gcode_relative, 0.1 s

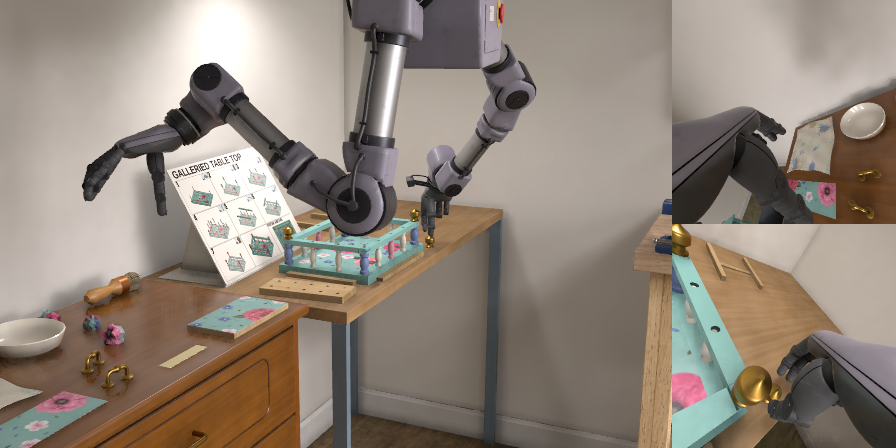R 159 -721 51, 0 0 -100, 34 -94 0, 35, tips 15 22 124, 23 72 125, 5 72 125, -11 40 66, -27 38 59. L 465 288 316, 12 34 -93, -88 -40 -26, 96, tips 15 12 123, 26 -105 124, 5 -106 125, -16 -106 122, -40 -102 103. Base. Camera -279 1528 604, 29 -93 -23, -96 -29 -1

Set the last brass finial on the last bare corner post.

T1 G91 G1 X-0.1 Y-0.2 Z-6.1 A0.0 B0.0 C0.0 S34.9
